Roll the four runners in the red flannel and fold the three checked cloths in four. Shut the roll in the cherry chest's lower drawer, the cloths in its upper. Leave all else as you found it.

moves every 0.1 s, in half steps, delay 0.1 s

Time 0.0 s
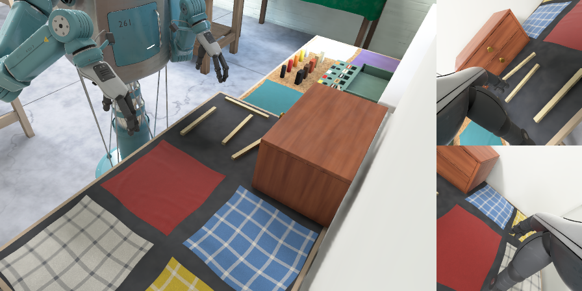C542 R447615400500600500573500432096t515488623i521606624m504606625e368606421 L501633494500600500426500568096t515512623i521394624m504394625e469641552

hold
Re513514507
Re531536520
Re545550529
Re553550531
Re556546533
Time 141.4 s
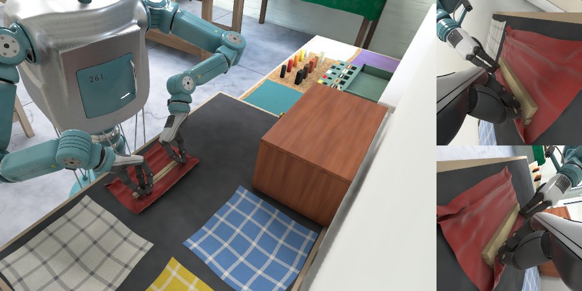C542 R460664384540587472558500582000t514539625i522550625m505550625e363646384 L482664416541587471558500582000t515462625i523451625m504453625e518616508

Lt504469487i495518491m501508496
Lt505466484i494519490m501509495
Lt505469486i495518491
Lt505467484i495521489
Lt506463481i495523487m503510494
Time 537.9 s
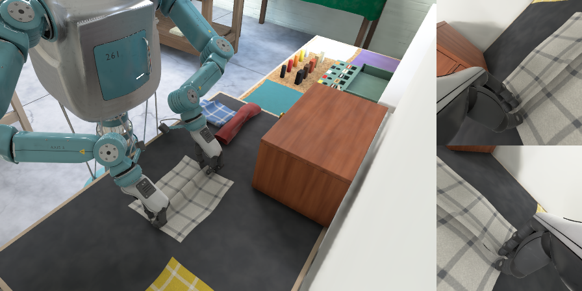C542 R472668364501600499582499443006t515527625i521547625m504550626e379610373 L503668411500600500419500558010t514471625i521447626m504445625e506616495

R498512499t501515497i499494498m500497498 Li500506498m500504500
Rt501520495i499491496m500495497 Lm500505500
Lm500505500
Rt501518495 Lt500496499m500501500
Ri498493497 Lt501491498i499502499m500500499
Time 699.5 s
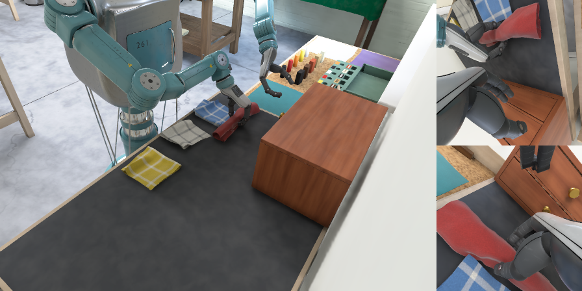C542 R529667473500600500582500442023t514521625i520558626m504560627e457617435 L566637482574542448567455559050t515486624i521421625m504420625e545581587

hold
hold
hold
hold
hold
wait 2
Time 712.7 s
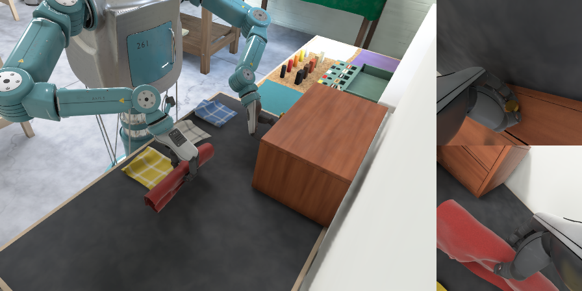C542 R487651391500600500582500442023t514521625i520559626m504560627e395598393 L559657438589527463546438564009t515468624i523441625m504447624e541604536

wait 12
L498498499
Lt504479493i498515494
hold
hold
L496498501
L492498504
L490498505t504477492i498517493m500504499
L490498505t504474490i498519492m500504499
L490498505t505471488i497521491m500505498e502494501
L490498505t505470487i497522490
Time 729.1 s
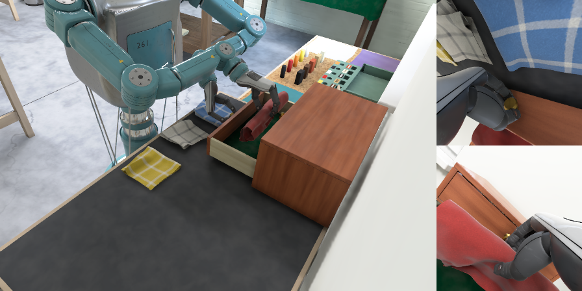C542 R549637445536590474573455448023t514521625i520559626m504560627e455608424 L524656463589526464544438565002t516464623i520440625m505454621e539613545

R501534498499500497500e497510501
R500534500499500497500
R500532500
R497528501500500500500
R495524502503500503500
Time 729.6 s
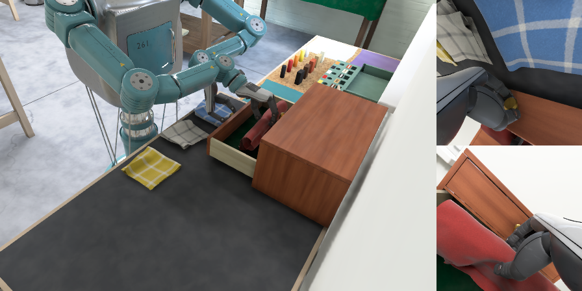C542 R549646445538589473572454449023t514521625i520559626m504560627e455612425 L524656463589526463545438565002t516464623i520440625m505454621e539614545

R492518506506500508500
R489512507507500511500
R487512508509500512500
R487512508509500512500
R489514507510500514500
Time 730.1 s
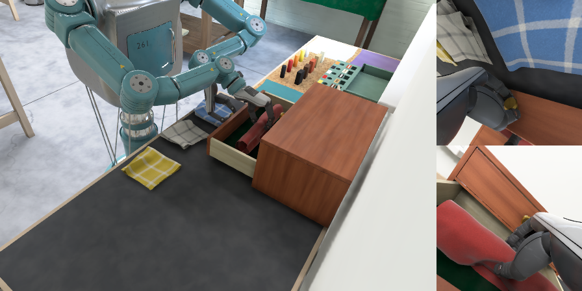C542 R547651446530593478576463446023t514521625i520559626m504560627e454614426 L524656463589526463544438565002t516464623i520440625m505454621e539614545

R489514507511500517500
R489512507513500517500
R491512507513500517500
R492512506511500517500e506492502
R492514504510500514500e506492502
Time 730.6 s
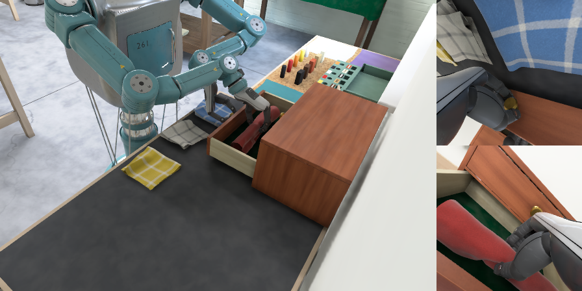C542 R544655449516598489580481443023t514521625i520558626m504559627e455614427 L524656463589526464544438565002t516464623i520440625m505454621e539614545

R495512502510500514500
R495512502510500514500
R497508501507500509500
R497506501504500506500
hold
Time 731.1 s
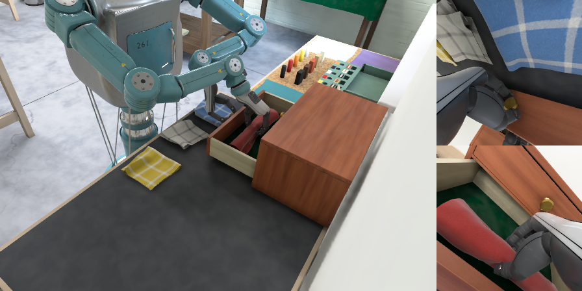C542 R542658450505600496581494442023t514521625i520559626m504559627e456613428 L524656463589526464544438565002t516464623i520440625m505454621e539614545

hold
hold
hold
hold
hold
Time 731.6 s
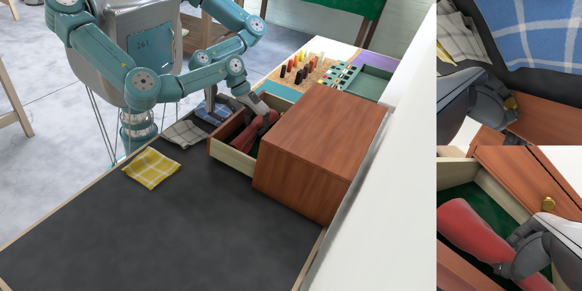C542 R542658450504600497581495442023t514521625i520559626m504559627e456613428 L524656463589526463544438565002t516464623i520440625m505454621e539614545

hold
hold
hold
hold
hold
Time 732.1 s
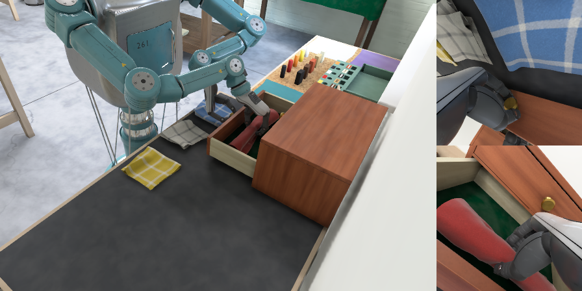C542 R542658450504600497581495442023t514521625i520559626m504559627e456613428 L524656463589526463544438565002t516464623i520440625m505454621e539614545

hold
hold
hold
hold
hold
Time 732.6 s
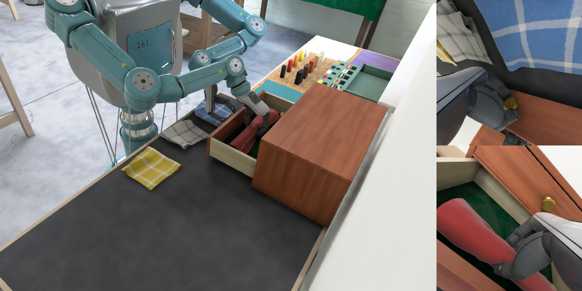C542 R542658450504600497581495442023t514521625i520559626m504559627e456613428 L524656463589526463544438565002t516464623i520440625m505454621e539614545

hold
hold
hold
hold
hold
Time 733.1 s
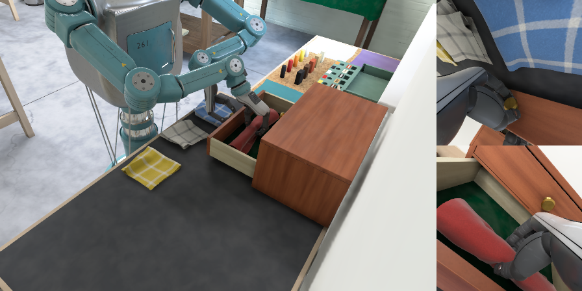C542 R542658450504600497581495442023t514521625i520559626m504559627e456613428 L524656463589526463544438565002t516464623i520440625m505454621e539614545

hold
hold
hold
hold
hold
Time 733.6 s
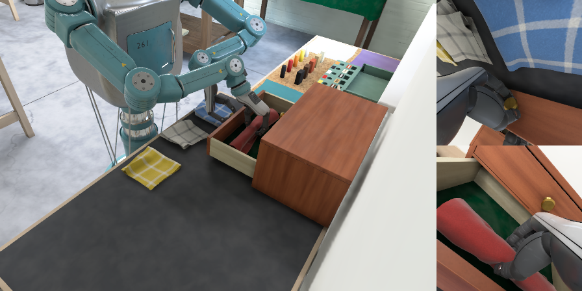C542 R542658450504600497581495442023t514521625i520559626m504559627e456613428 L524656463589526463544438565002t516464623i520440625m505454621e539614545

hold
hold
hold
hold
hold
hold
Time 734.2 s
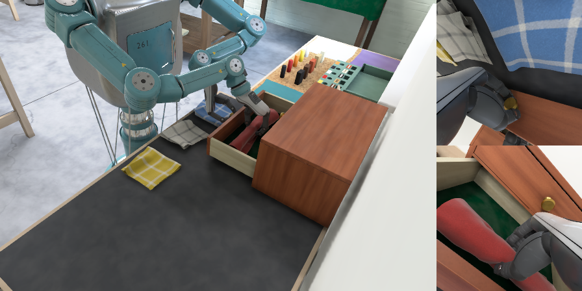C542 R542658450504600497581495442023t514521625i520559626m504559627e456613428 L524656463589526463544438565002t516464623i520440625m505454621e539614545

hold
hold
hold
hold
hold
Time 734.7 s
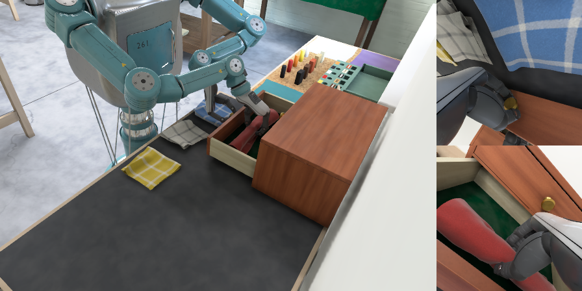C542 R542658450504600497581495442023t514521625i520559626m504559627e456613428 L524656463589526463544438565002t516464623i520440625m505454621e539614545

hold
hold
hold
hold
hold
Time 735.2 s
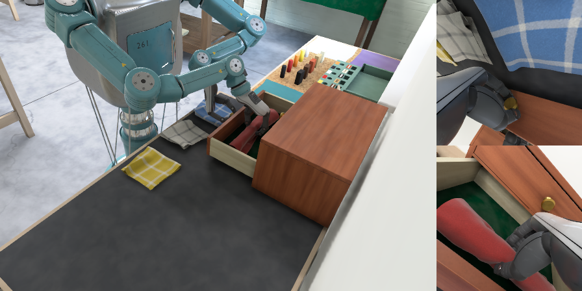C542 R542658450504600497581495442023t514521625i520559626m504559627e456613428 L524656463589526463544438565002t516464623i520440625m505454621e539614545

hold
hold
hold
hold
hold
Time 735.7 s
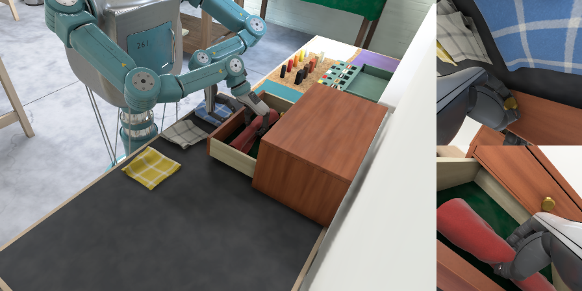C542 R542658450504600497581495442023t514521625i520559626m504559627e456613428 L524656463589526463544438565002t516464623i520440625m505454621e539614545

hold
hold
hold
hold
hold
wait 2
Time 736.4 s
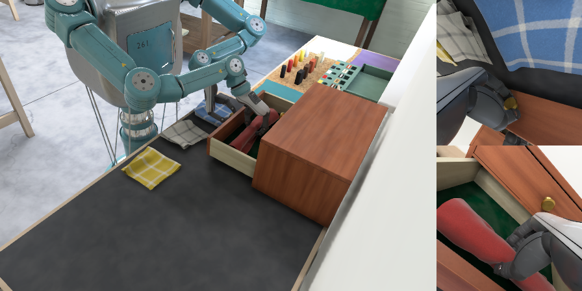C542 R542658450504600497581495442023t514521625i520559626m504559627e456613428 L524656463589526463544438565002t516464623i520440625m505454621e539614545

hold
R498500499
R498504499
R498506499501500503500
R500506500
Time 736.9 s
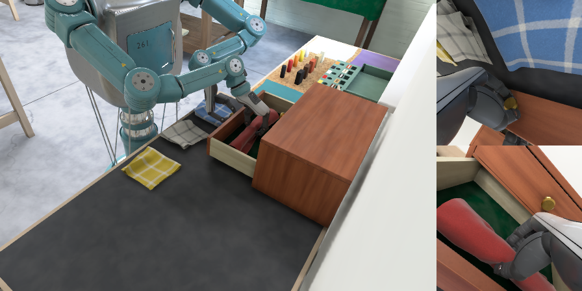C542 R542659450504600497581495442023t514521625i520559626m504559627e456613428 L524656463589526463544438565002t516464623i520440625m505454621e539614545

R499504502
R497504501
R498506499502500501500
R500500500500500500500 L500500500500500500500
R500498500500500500500
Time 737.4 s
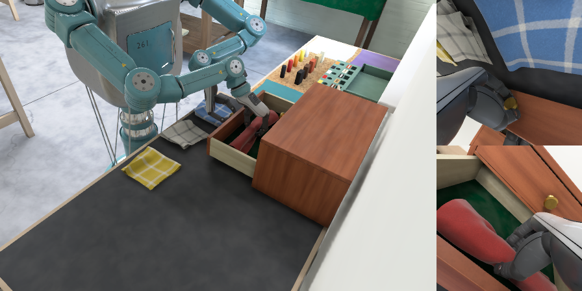C542 R542660450503600498581496442023t514521625i520559626m504559627e456613428 L524656463589526463544438565002t516464623i520440625m505453621e539614545

hold
R501500498
hold
hold
hold
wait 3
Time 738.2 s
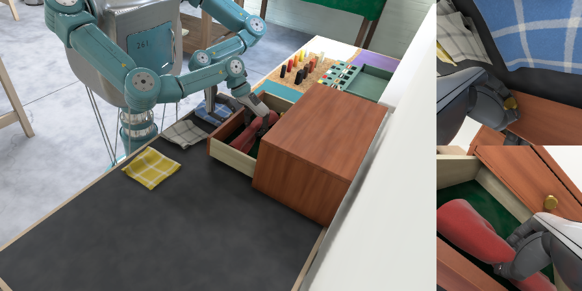C542 R542659450503600498581496442023t514521625i520559626m504559627e456613428 L524656463589526463544438565002t516464623i520439625m505453621e539614545

R500500500501500503500t503523494i500488495m501492496
R501500498t502512497i501500498m500502498
R501500498500500500500t501499499i501514500m500511499
Rt500492500i501519500m500516499
Rt500489500i500518500m500515499
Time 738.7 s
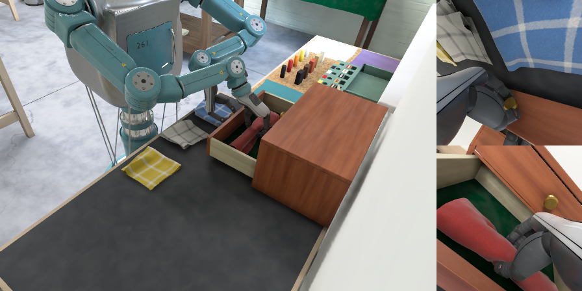C542 R542660450502600498582497442029t515523624i521567625m504567626e456613428 L524656463589526463544438565002t516464623i520439625m505453621e539614545

Rt500493500i500509500m500510500
Ri500502500
hold
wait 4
R502500501
hold
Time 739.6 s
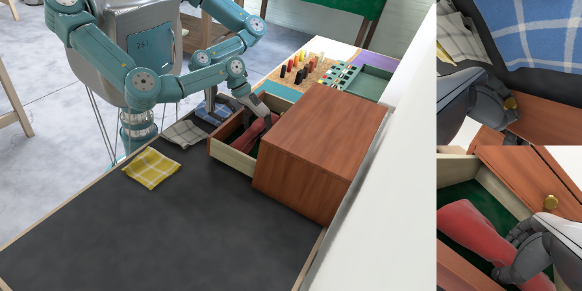C542 R542660450502600498582497442051t515514624i521580626m504580625e456613428 L524656463589526463544438565002t516464623i520439625m505453621e539614545

hold
R501500498
hold
R501500498
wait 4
R501496498
R503490499
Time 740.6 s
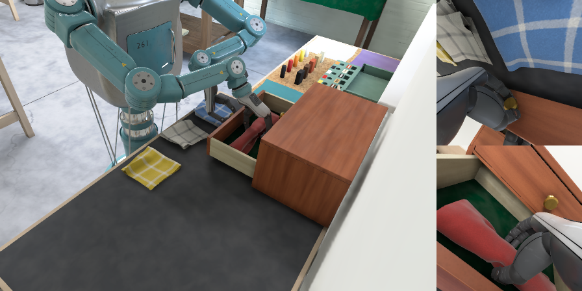C542 R542660450502600498582497442051t515514624i521580626m504580625e456613429 L524656463589526463544438565002t516464623i520439625m505453621e539614545

R502480501502500501500
R500474500
R501470498
R501470498501498503500
R500466500
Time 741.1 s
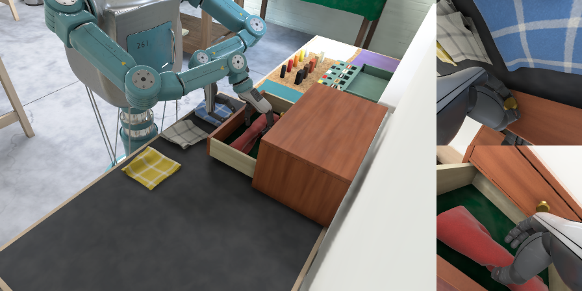C542 R542654449502600499582498442051t515514624i521580626m504580625e457611428 L524656463589526463544438565002t516464623i520439625m505453621e539614545

R499462497501496503500
R495456496501494503500
R493452495501492503500
R493450495499492502500
R490452492500490500500e495474477
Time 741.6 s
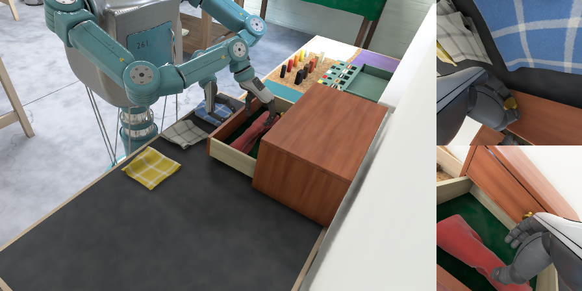C542 R541643449500600500584500446051t515514624i521580626m504580625e458606425 L524656463589526463544438565002t516464623i520439625m505453621e539614545

R476458483500484500500
R461466473499478502500
R447474464499472502500
R438480459497468501500
R433484455497466501500
